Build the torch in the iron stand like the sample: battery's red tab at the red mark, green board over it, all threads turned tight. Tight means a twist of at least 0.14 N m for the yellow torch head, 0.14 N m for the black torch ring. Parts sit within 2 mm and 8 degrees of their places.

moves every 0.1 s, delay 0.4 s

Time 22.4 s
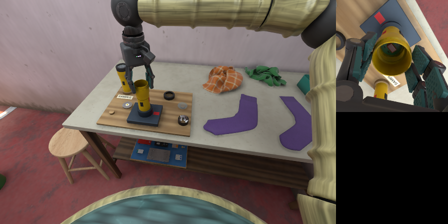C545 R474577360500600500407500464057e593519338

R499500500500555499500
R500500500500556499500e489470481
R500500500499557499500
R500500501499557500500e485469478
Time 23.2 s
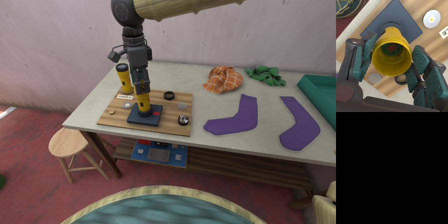C545 R474577360499600500474500596057e587495324

R500499500500557500500
R500500501499557500500e471473471
R500499500499557500500
R500499500500557500500e465476468
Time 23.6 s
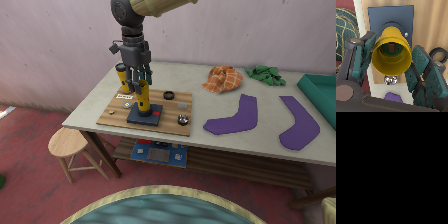C545 R474577360500600500556500583057e579481313

R500499500500557499500
R500500501500557499500e460481467
R500500501500556499500
R500500501500557499500
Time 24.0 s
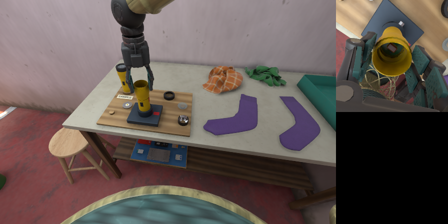C545 R475577360500600500599500510057e566469300

R500500501500557499500e451489467
R500500501500556499500
R500500501499553499500e452497471
R500500501499549499500e468500482
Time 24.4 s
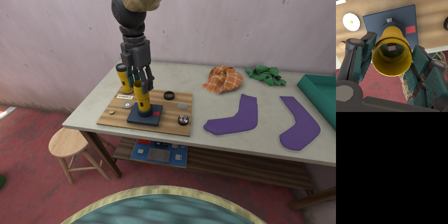C545 R475577360499600500579500439057e550461286

R500500501499544499500e488501495
R500500501499529499500e499501502
hold
R500500501500501500500
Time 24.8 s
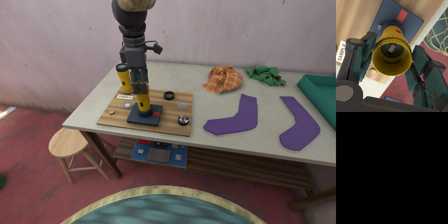C545 R475577360499600500496500400057e530458272

R500500501500500500500
hold
R500500500500500500500
hold
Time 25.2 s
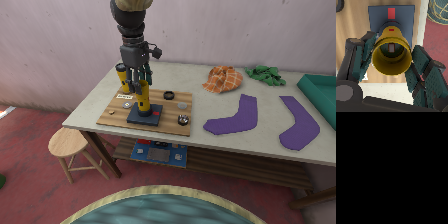C545 R475577360500600500454500411057e527458271

hold
hold
R500500500500500500500
hold
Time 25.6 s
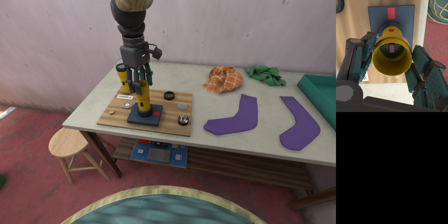C545 R475577360500600500452500412057e526458270

hold
hold
hold
R500500500500499500511
hold
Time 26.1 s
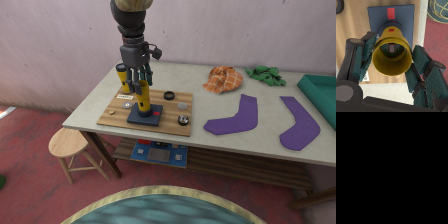C545 R475577360500600500451500413057e526458270

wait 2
R500500500500487500500
R500500500500465500500
R500500501500449500500e545504531
R500500501500443500500
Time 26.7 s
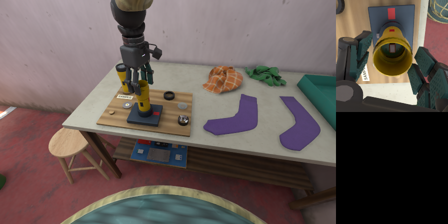C545 R475577360500600500452500412068e526458270

R500500500500441500500e549511535
R499500499500441500500
R500500500500441500500e544518535
R500500500500441500500
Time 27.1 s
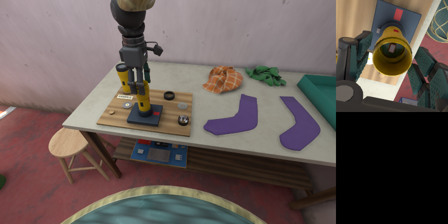C545 R475577360500600500495500400068e537458277

R500500500500441500500e540524535
R499500499500441500500
R500500500500442500500e533529533
R500500500500441500500
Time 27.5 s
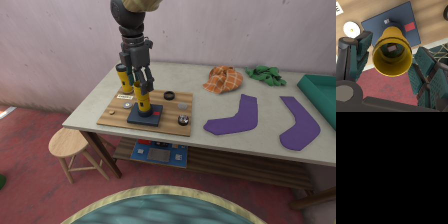C545 R475577360500600500575500434068e557464292

R500500500500441500500e527531531
R499501500500441500500
R499501500500442500500e521532527
R499500500500444500500
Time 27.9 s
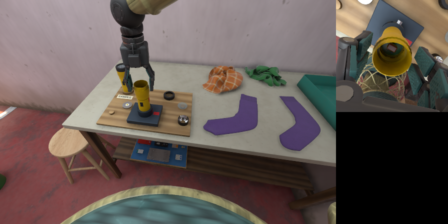C545 R475577360500600500598500518068e573475307

R500500499500444500500e516532523
R500501499500444500500
R500501500500444500500e512531520
R499500500500445500500
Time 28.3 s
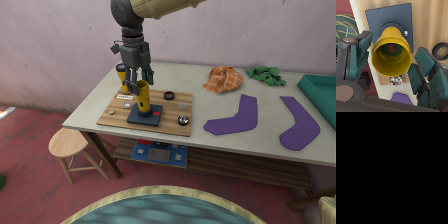C545 R474577360500600500547500588068e584489320

R499500500500446500500e508529518
R500500500500447500500
R501501500500446500500e506528515
R500501499500447500500
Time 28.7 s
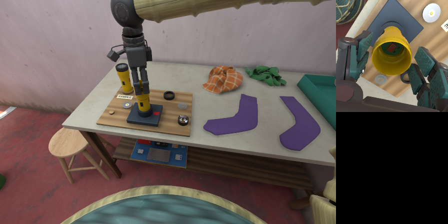C545 R474577360500600500465500594068e590502329

R500501500500446500500e503526513
R499500500500446500500e503526513
R500500500500446500500e502526512
R500500500500447500500
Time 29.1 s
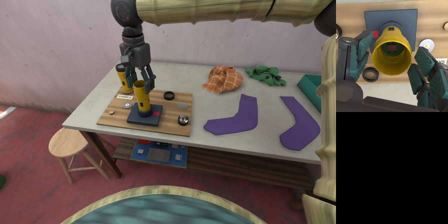C545 R474577360500600500408500538068e592515336

R500500499500447500500e500523510
R500500499500449501500
R500501500500459500500e499517507
R500500500501470500485
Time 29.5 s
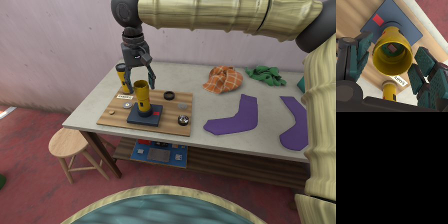C545 R474577360500600500409500458068e593526341

R499500500500485500500
hold
hold
R500500500500505500500
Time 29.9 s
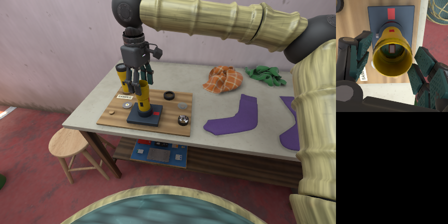C545 R475577360500600500460500408068e593535345

R500500500500524500496e501493497
R500500500500543500500
R499500500500551500500e501480492
R499500500499552500500
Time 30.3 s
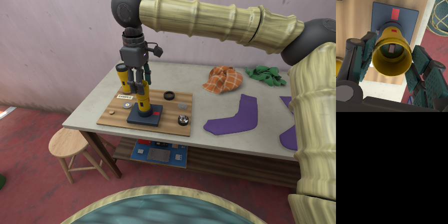C545 R474577360500600500473500404056e593536346

R499500501499552500500e500478490
R499500501500553500500e500478490
R500500501500555500500e499477489
R499500501500555500500
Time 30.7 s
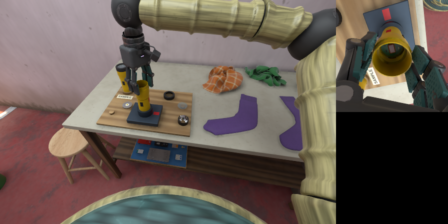C545 R474577360500600500427500431056e593530343

R499500501500554500500e497473486
R500500501500554500500e496474486
R500499501500555500500e494473484
R500499501500554499500
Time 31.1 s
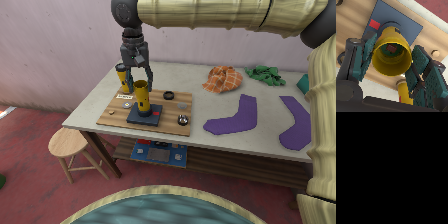C545 R474578360500600500400500505056e593520339

R500499500500555499500e490470482
R500499500500556499500
R500499500499557499500e486469480
R500499500499557499500
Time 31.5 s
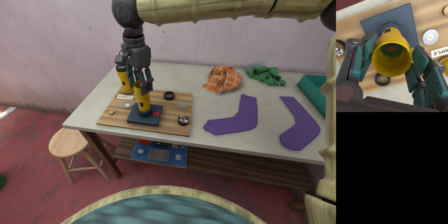C545 R474577360499600500436500577056e592508333

R500499500499557499500e483469477
R500499500499557500500
R500499500499557500500e479470474
R500499500499556500500e477472474
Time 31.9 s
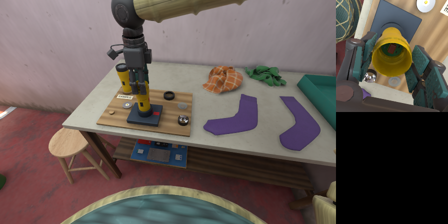C545 R474578360499600501515499599056e587495324

R500499500499557500500e474472472
R500499500500558500500e471472470
R500499499500557500500
R500499499500557500500e465474467
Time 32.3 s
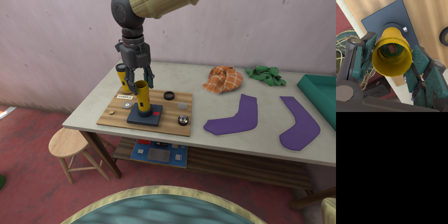C545 R475578360500600500585500553056e579482313

R500498499500557499500
R499498499500557499500e459480466
R499498499500557499500
R499498499499557499500e455486466
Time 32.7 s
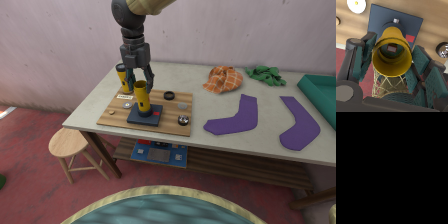C545 R475578360500600500595500470056e566470301

R499498499499556499500
R499499500499556499500e452493468
R499498500499548499500
R499498500500526500500
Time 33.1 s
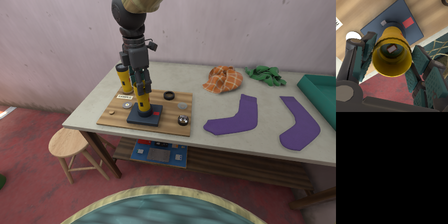C545 R475578360499600500538500408056e549461286

R499498500500507500500
hold
hold
R499498500500499500512
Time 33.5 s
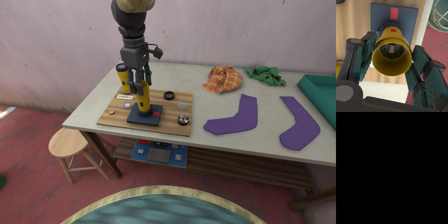C545 R475578360500600500466500406056e530458273

hold
hold
R501501500
R501501500500491500500
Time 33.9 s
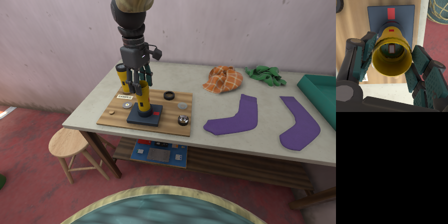C545 R475578360500600500453500412056e528458272

R500500500500468500500e530501519
R500500500500448500500
R501500501500441500500e550508534
R500500500500441500500
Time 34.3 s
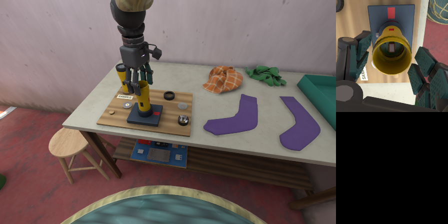C545 R475578360500600500454500411068e528458272

R499500500500441500500e547516535
R500500500500442500500
R500500500500442500500e542522535
R499500499500441500500
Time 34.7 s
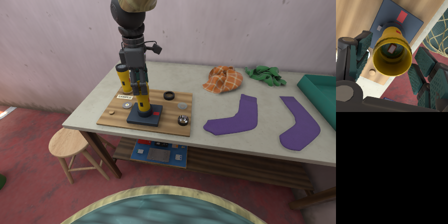C545 R475578360500600500518500402068e544460282

R500501500500441500500e536527534
R500500500500441500500
R500500500500441500500e529531531
R499500500500442500500
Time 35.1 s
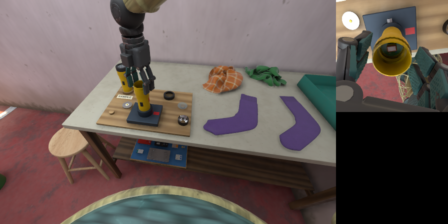C545 R475577360501600500588500452068e563467297

R499501500500442500500e523532529
R499500500500442500500
R500501500500443500500e518532525
R500501499500443500500
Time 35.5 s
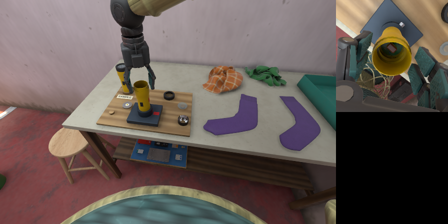C545 R475577360501600500592499540068e577480312

R500501500500444500500e513531521
R499500500500445500500
R499500500500445500500e509530518
R500500499500446500500
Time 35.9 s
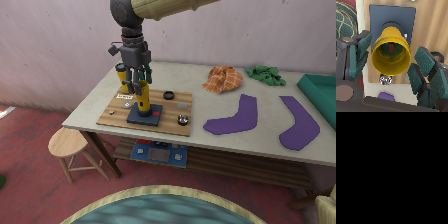C545 R474578360500600500528500596068e586494323

R500501500500446500500e507528516
R500500500500446500500e505529516
R500501500500447500500
R500501500500446500500e503526513
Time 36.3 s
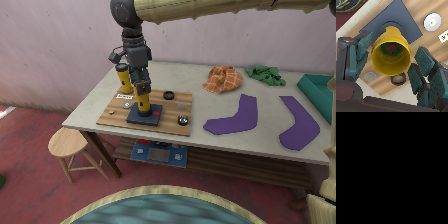C545 R474577360500600500446500584068e591507332

R500500499500446500500
R500500500500447500500e501524511
R500500500500446500500e500525511
R500501500500446500500e500524510
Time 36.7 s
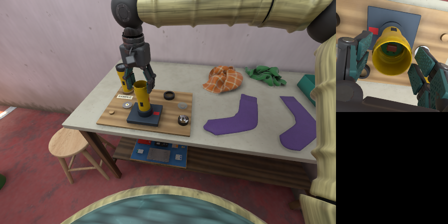C545 R474577360500600500402500519068e593518338

R500500500500449500500e499521509
R500500500501458500500
R500500500500471500485e499513505
R499500499500485500500
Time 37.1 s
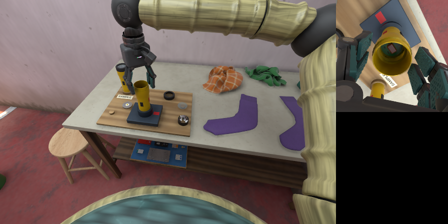C545 R474577360500600500419500441068e593529343

hold
hold
R500500500500505500500
R500500500500524500495
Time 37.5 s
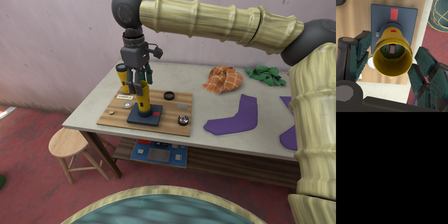C545 R475578360500600500469500405068e593537346

R500500500500544500500e502482493
R500500500500552500500
R500500501500552500500e500478491
R499500501499552499500e499480491
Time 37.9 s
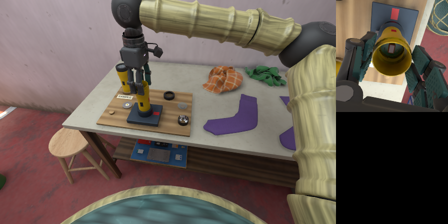C545 R474578360500600500471500404057e593537346

R499500501499552500500e498478490
R499500501500553500500e499476489
R500500501500553500500e498475488
R500500501500553500500e497474487
